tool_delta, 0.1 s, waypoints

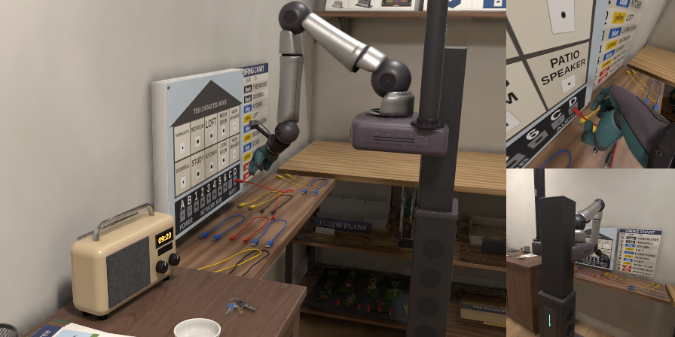R -8 487 1933, -49 87 1, -4 -3 100, 12, tips 17 28 106, 18 66 108, 6 43 74, -10 40 66, -21 39 60. Base. Camera 624, 0 24 97, 100 -1 0

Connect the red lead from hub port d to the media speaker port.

R488495499513499479499t500500500m500500499r500500500l500500500 B500500500
